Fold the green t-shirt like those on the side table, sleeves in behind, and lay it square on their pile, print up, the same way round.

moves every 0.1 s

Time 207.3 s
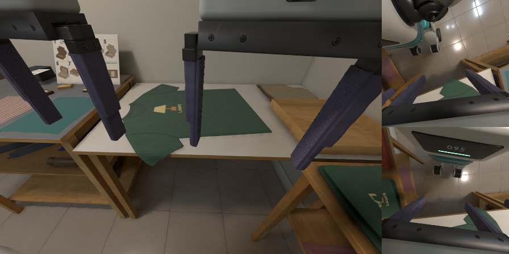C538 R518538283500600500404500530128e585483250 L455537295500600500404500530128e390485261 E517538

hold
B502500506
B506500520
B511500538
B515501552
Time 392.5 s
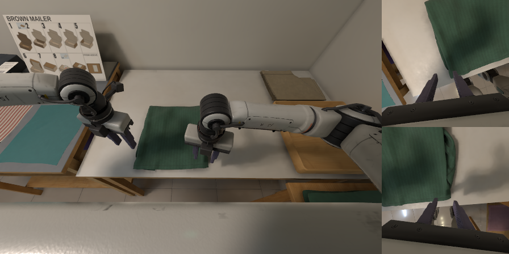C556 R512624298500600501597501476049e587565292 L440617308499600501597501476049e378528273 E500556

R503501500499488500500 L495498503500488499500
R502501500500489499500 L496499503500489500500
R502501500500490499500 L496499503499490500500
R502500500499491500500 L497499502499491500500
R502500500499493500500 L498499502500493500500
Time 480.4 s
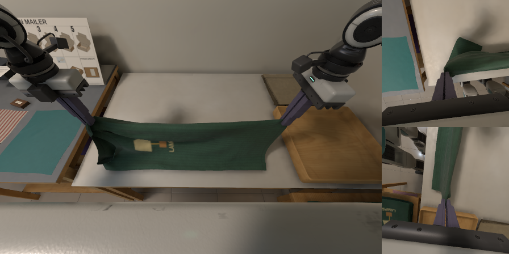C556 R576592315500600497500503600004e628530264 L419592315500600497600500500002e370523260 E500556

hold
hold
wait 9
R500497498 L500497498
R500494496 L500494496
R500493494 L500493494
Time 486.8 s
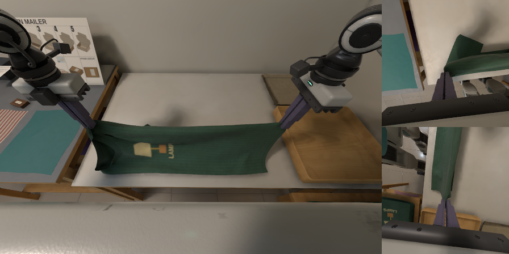C556 R575594314500600494500506600004e628531264 L419594314500600494600500500002e370524260 E500556

R500501507 L500501508499499500500
R501501507 L500501508
R501500508499500500500 L500500507
R500500507 L500500507
R500500507 L500500507
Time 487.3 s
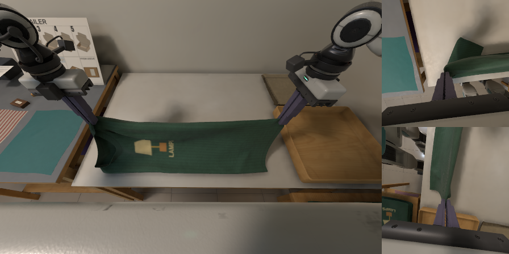C556 R576594317500600493500507600004e626531267 L419594318500600493600500500002e372524264 E500556

R500500507 L500500506499500500500
R500500506 L500500505
R500500503499500500500 L500500504
hold
hold
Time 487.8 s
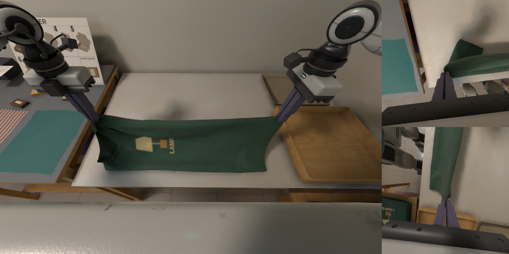C556 R576595320500600492500508600004e625531269 L419595320500600492600500500002e373524266 E500556

R500500500
hold
hold
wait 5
R500502502 L499502502
R500504504499500500500 L499505504499500501500
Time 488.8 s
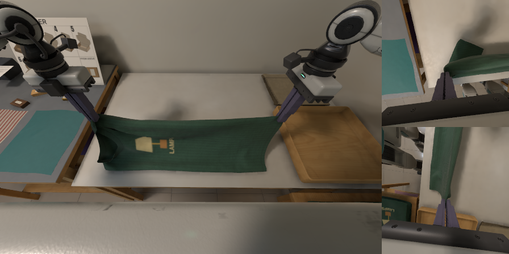C556 R576595321500600492500508600004e625531269 L419595321500600492600500500002e373524266 E500556

R500506505 L500506505
R500507505499500499500 L500506505
R500507504499500499500 L500506505499500500500
R501506505499500500500 L500507505
R501507506499500500500 L500507506
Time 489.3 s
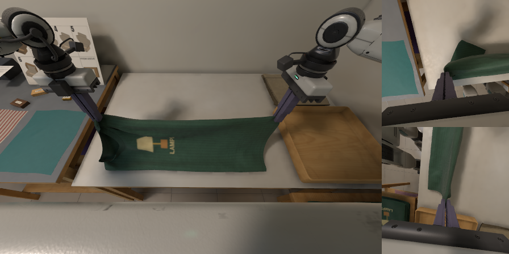C556 R576598323500599490500510599004e623532272 L419598324500600490600500500002e375524269 E500556

R500507505499500500500 L500507506500500500500
R500507506499500500500 L500507506499500500500
R500508506498500500500 L499507506
R500509506 L499508507499500500500
R500508506499500500500 L500508507
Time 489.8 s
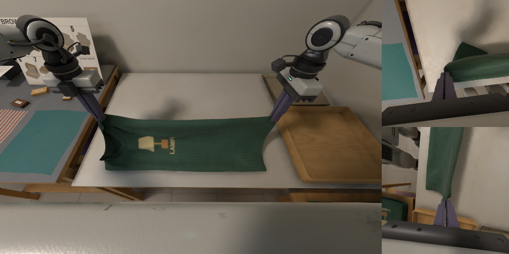C556 R575603326500599487500513599004e620534275 L418603327500599489600500500002e377526273 E500556

R501508507499500500500 L500508507e506499508
R500508507498500500500 L500508507499500500500
R500509506 L500508507
R500509506499500499500 L499510507499500500500
R500509507499500499500 L500509508499500501500
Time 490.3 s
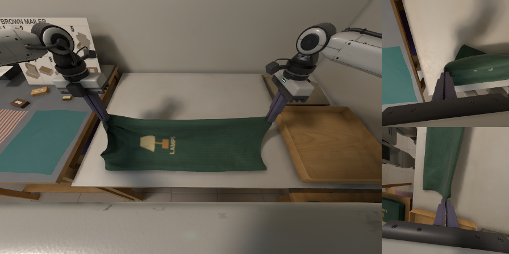C556 R576608330501599484500516599004e617536279 L418607331500599487600500500002e380527277 E500556

R500509507498500500500 L500509508499500501500
R500510506 L500509508498500500500
R500510506498500500500 L500509508
R500509506 L500509507499500500500
R501509507499501500500 L499510507499500500500
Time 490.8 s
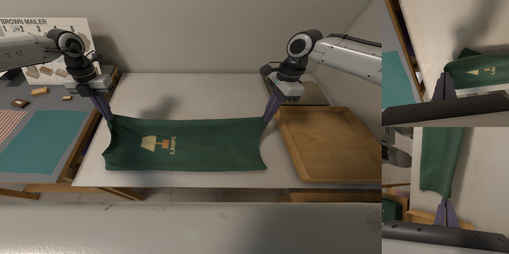C556 R575613333500598481500519598004e613538282 L418612335500599484600500500002e385529281 E500556

R501509507499500500500 L500510508498500500500
R500510507498500500500 L500510508
R500510507498500500500 L500509509499500501500
R500509507 L499509508
R500509507499500500500 L500510508499500500500
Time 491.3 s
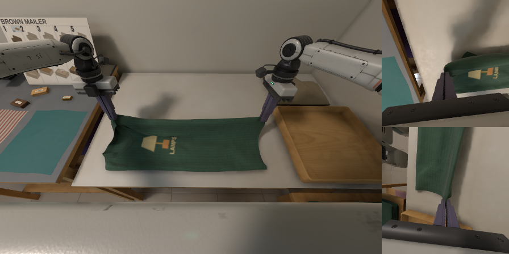C556 R576618338500598478500522598004e609541286 L418618340499598481600501499002e390532286 E500556

R500510507498500500500 L500510508
R500510508 L500510509499500500500
R500509508499500499500 L500509509498500500500
R500508508 L500508508
R500508508e490501507 L500508509
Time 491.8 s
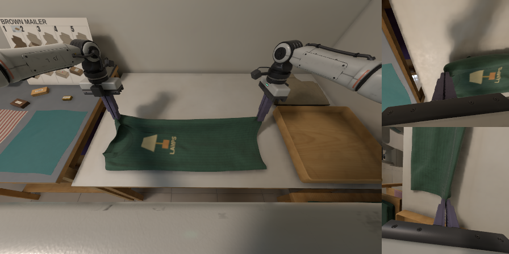C556 R576623342501597475500525597004e603544290 L418623344500597478600500499002e396536291 E500556

R500508509e490501506 L500508510
R501507509e490503506 L499508509
R500508508e489503507 L499507509
R500507508e490504505 L500507509
R500506509 L500507509
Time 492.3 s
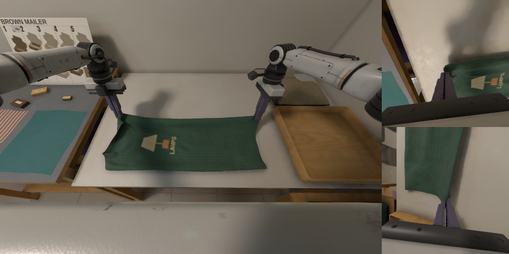C556 R576628346501597476500524597004e598545293 L418628349500598478600500499002e402540294 E500556

R500507509501500500500 L500507508502500501500
R500507509 L500507508
R500507508502500500500 L499507508502500500500
R500507508502500500500 L500507509
R500506507502500500500 L500506508502499500500
